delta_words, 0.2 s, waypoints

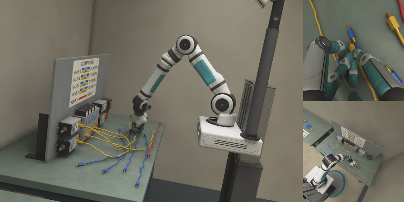R -5 537 1888, 3 78 62, 4 62 -78, 26, tips 0 -31 147, 8 -2 150, 10 13 147, -9 12 148, -6 -2 150. Base. Camera 565, 3 19 98, 99 -15 0

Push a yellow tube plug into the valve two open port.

R right 0 tipaway 0 close 2t500500500i493502498m499499500r502497499l506502497 B500500500
